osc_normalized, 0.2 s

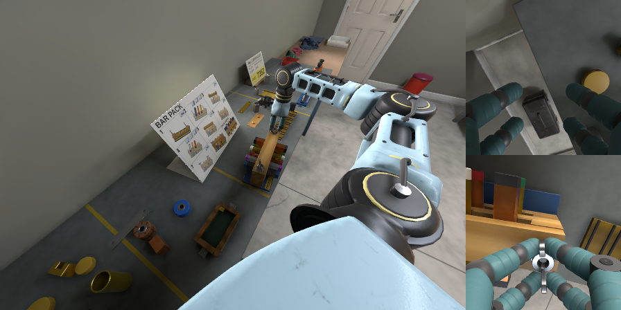R 443 -509 139, 0 0 -100, 66 -75 0, 0, tips 18 -9 130, 19 7 131, -19 8 131, -19 -7 131. L 400 510 181, 0 0 -100, 1 -100 0, 38, tips 19 27 131, 19 -26 131, -19 -27 131, -19 27 132. Base. Head -35 50. Camera 114 -44 582, 53 -38 -76, -58 -81 0

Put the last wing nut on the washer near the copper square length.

[0.000, 0.000, 0.000, 0.000, 0.000, 0.000, 0.91, -0.001, -0.047, 0.011, 0.000, 0.066, 0.020, 0.000, 0.069, 0.024, 0.000, -0.070, 0.023, 0.000, 0.000, 0.000, 0.000, 0.000, 0.000, 0.32, 0.000, 0.000, 0.000, 0.000, 0.000, 0.000, 0.000, 0.000, 0.000, 0.000, 0.000, 0.000, 0.000, 0.000, 0.000, 0.000, 0.000]
